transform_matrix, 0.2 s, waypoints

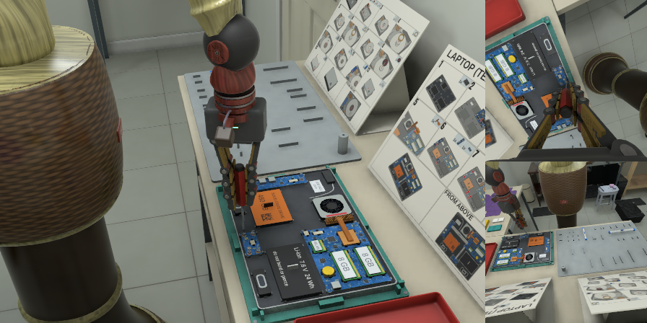R 433 -262 965, 1 0 -100, -97 25 -1, 16. Camera 384 -1005 1539, 6 82 -56, 99 -10 -5
matrix: -0.252 -0.968 0.005 0.433 -0.968 0.252 0.001 -0.262 -0.002 -0.005 -1.000 0.965; gripper: 0.016

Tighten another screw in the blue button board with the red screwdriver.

matrix: -0.253 -0.968 0.005 0.432 -0.968 0.253 0.001 -0.263 -0.002 -0.005 -1.000 0.962; gripper: 0.000
